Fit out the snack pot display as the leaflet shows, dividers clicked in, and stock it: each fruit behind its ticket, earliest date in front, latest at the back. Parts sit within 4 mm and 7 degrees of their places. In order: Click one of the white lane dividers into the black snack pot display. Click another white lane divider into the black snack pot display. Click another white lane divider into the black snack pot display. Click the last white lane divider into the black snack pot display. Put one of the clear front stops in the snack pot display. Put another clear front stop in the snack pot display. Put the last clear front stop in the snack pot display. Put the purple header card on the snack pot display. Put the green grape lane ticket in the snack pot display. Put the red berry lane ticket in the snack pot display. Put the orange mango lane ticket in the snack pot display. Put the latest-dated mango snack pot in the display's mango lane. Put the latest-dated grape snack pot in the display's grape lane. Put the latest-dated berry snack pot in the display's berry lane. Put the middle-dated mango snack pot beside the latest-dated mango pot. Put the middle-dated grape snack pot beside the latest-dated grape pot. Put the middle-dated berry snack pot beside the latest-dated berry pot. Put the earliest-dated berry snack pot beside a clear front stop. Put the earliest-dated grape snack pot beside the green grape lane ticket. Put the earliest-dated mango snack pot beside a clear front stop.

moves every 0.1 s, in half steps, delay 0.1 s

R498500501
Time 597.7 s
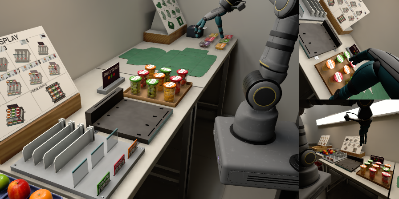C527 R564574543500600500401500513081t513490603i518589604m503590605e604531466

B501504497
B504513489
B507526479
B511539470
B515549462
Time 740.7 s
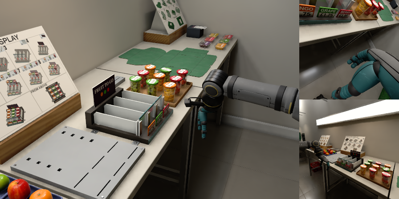C527 R548635461499598480508520598066t512500605i518579606m503578605e614590400

R500498500
R500490500e500494500
R500478500e500480500
R499464501e499464501
R499452501e499452501
R499442501e499448501
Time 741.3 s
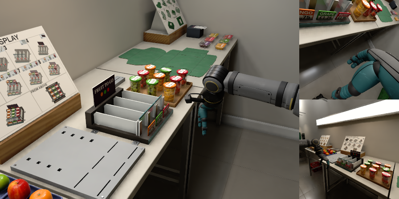C527 R548630461499598480508520598066t513500605i518579606m503578605e613588400

R500438500e499448501
R501440501e499448501
R501446501e500448500
R499448501e500448500
R499448501e499448501
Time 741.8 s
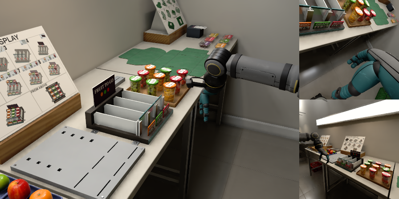C527 R548618461499598480508520598066t512500605i518579606m503578605e613576400

R499448501e499448501
R500448500e500448500
R500446500e500448500
R500446500e499448499
R500450503e500448500
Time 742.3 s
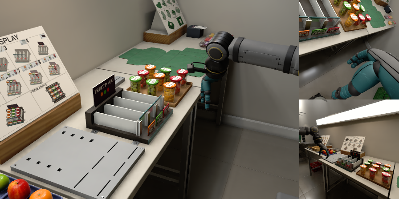C527 R548606461499598480508520598066t512500605i518579606m503578605e613565400

R499448501e499448501
R500450503e500448500
R500448500e500448500
R500448500e500448500
R500450500e500448500
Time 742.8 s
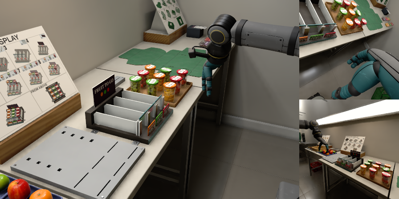C527 R548595461499598480507520598066t512500605i518579606m503578605e613554400

R500450503e500448500
R499456501e500448500
R499466501e500454500
R500480500e500470500
hold
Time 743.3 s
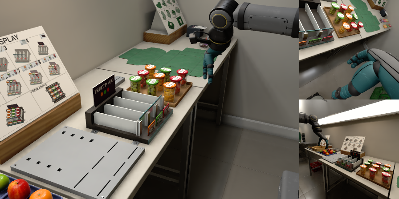C527 R548586461499598480507520598066t512500605i518579606m503578605e613543400

hold
hold
hold
B504496500
B509488500
B516480500
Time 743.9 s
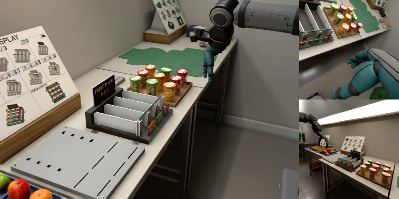C527 R548585461499598480507520598066t512500605i518579606m503578605e613541400

B522473500
B528467500
B532461500
B536455499
B540451499
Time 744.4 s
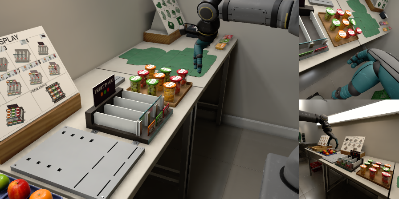C527 R542585483499598480508520598066t512500605i518579606m503578605e608541420

B543448500
B544447500
B544446500
B543447500
B542449499
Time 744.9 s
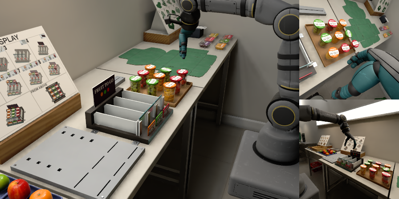C527 R534585519499598480508520598066t512500605i518579606m503578605e600541454

B539452499
B536456500
B532461500
B527467500
B521474500
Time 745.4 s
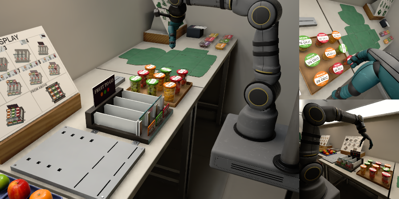C527 R526585549499598479508521598066t512500605i518579606m503578605e592541486

B515482500
B509490500
hold
hold
hold
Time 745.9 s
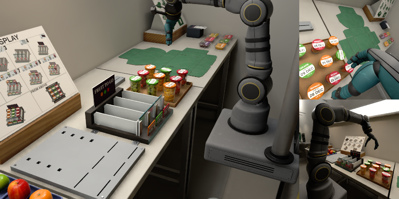C527 R524585557499598479508521598066t512500605i518579606m503578605e589541496

hold
hold
R501528493504502499500
R503556483510504499500
R504588473516506499500
R506604469518508499500
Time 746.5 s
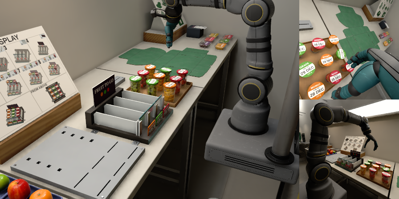C527 R524589556499598482509518598066t512500605i518579606m503578605e590541495

R507614465520508497500
R507614465520508497500
R506602469518508499500
R504584476514506500500
R503552486508504500500
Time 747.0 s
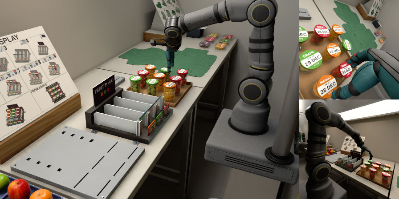C527 R526612549500600496515504599066t512500605i518579606m503578605e592541493

hold
hold
hold
hold
R500526503
R501552501i500498500m500497500
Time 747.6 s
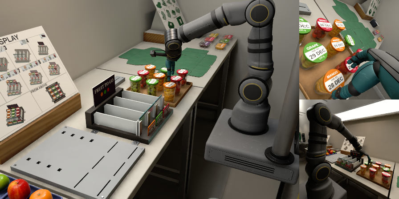C527 R526619548500600500517500599066t512500605i518579606m503578605e591541493

R500566500t500503500i500496500m500495500
R500560500i500496500m500495500
R499542501i500496500m500495500
R499522501t500503500i500496500m500495500
R500508503i500496500m500495500
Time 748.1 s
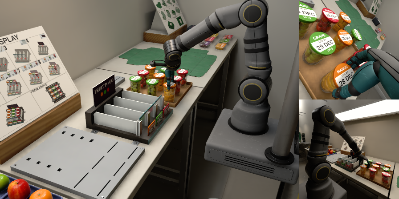C527 R526630547500600500517500599058t513503605i518574606m504573605e586542496

Ri500496500m500495500
R501502501t500503500i500496500m500495500
R500502500t500498500i500495500m500498500
Ri500495500m500501500
Ri499500500m500499500
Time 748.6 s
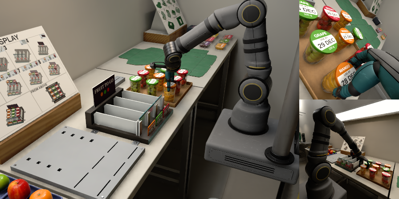C527 R526631548500600500517500599052t513503605i518568606m504567606e585542496

Rt500508500i500496499m500497499
Rt501517500i500491499m500494499
Rt501522498i500487498m500492498
R499494501
R497468500i499486498m500491498
R494436497
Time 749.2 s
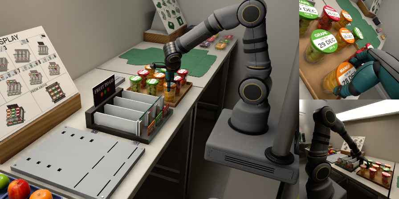C527 R526631547500600500517500599047t513507605i518566605m503567605e585542496

R479408484500498500500
R460400469
R435416449499494499500
R418440435499494499500
R403468425500492500500
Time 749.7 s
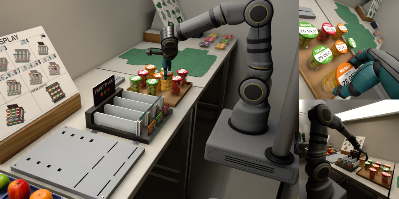C527 R520615543500600500515500599047t513506605i518565605m503566605e589541493

R398486421500492500500
R396496418
R396500418499494501500
R395500418499492501500
R397500419499492501500
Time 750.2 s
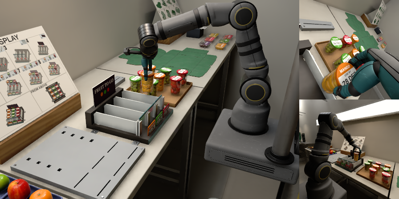C527 R499611526501600500510500599047t513506605i518565605m503566605e575545496

R397500419499492501500
R397500419500492500500
R397500419500492500500
R398500421500492503500
R411506431500494503500
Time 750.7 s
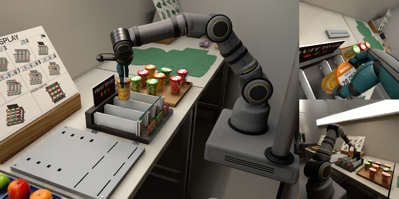C527 R476611508501600500505500600047t513506605i518565605m503566605e555556493

R428508445500494503500
R458508466
hold
hold
R499498501
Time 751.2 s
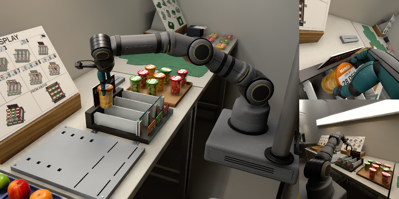C527 R462612496501600500501500600047t513506605i518565605m503566605e542572486

hold
hold
Rt500520498
hold
hold
